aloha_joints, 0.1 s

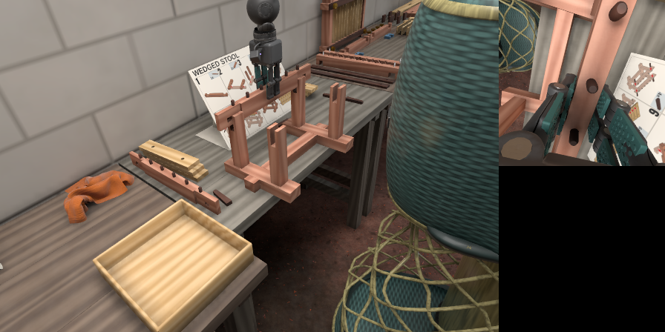R joints 160 6 14 129 -20 -33 -42, 551 -148 1028, 1 0 -100, 94 -34 1, 26. Torso joints 619. Base. Camera 199 738 1438, 37 -72 -59, -92 -38 -10
[2.788, 0.112, 0.241, 2.260, -0.349, -0.581, -0.738, 0.23, 0.619, 0.000, 0.000, 0.000]

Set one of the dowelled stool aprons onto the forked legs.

[2.761, 0.101, 0.235, 2.268, -0.355, -0.544, -0.732, 0.00, 0.619, 0.000, 0.000, 0.000]
